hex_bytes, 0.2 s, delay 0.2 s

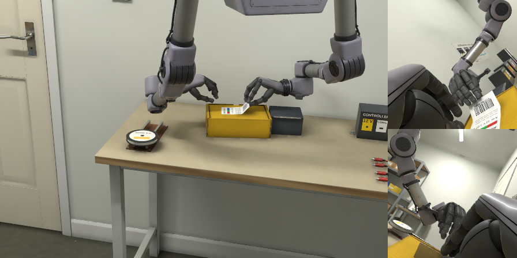R 219 656 1806, -75 63 -20, -64 -77 -1, 0, tips 15 29 123, 20 43 123, 5 46 125, -11 47 122, -28 49 110. L 87 649 1802, 72 67 19, -64 74 -17, 5, tips 15 -37 124, 21 -57 125, 5 -57 125, -12 -58 122, -31 -59 109. Base. Camera 777, 1 40 92, 100 -3 0

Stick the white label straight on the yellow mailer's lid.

7F37E28088068327D6FF38008008008008008008008008008008008008008008008357778E9800800800F01800800800800800800800800800800800800800800800800800800
